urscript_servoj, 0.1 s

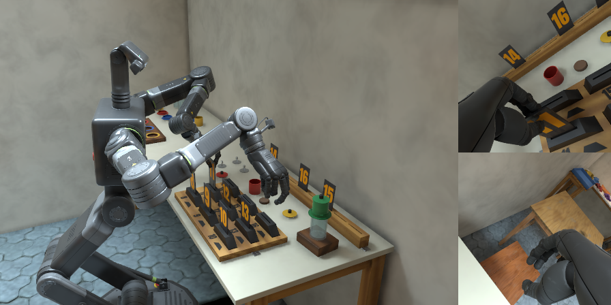R joints 127 79 -101 106 -115 101 -107, 432 -500 291, 0 0 -100, 58 -82 0, 23, tips 15 28 124, 23 65 125, 7 66 126, -10 40 66, -22 39 59. L joints 112 11 -104 133 69 -101 139, 337 29 156, 7 2 -100, -94 -32 -7, 0, tips 15 -39 124, 24 -52 126, 6 -53 125, -10 -43 56, -22 -42 51. Torso joints 265. Base. Camera 137 -1450 850, 16 90 -40, 98 -18 -1
servoj([2.2160, 1.3771, -1.7700, 1.8473, -2.0109, 1.7563, -1.8654]) # right
rq_move(195) # right
set_thumb([0.015, 0.028, 0.124]) # right
set_index([0.023, 0.065, 0.125]) # right
set_middle([0.007, 0.066, 0.126]) # right
set_ring([-0.010, 0.040, 0.066]) # right
set_little([-0.022, 0.039, 0.059]) # right
servoj([1.9555, 0.1979, -1.8130, 2.3225, 1.2100, -1.7713, 2.4328]) # left
rq_move(255) # left
set_thumb([0.015, -0.039, 0.124]) # left
set_index([0.024, -0.052, 0.126]) # left
set_middle([0.006, -0.053, 0.125]) # left
set_ring([-0.010, -0.043, 0.056]) # left
set_little([-0.022, -0.042, 0.051]) # left
set_torso([0.265])
set_base([0.000, 0.000, 0.0000])

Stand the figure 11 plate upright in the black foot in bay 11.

set_thumb([0.015, 0.027, 0.124]) # right
set_ring([-0.010, 0.040, 0.065]) # right
set_little([-0.021, 0.039, 0.059]) # right
servoj([1.9479, 0.1929, -1.8204, 2.3227, 1.2005, -1.7714, 2.4390]) # left
set_thumb([0.016, -0.048, 0.121]) # left
set_index([0.023, -0.046, 0.124]) # left
set_middle([0.006, -0.050, 0.123]) # left
set_little([-0.021, -0.041, 0.052]) # left
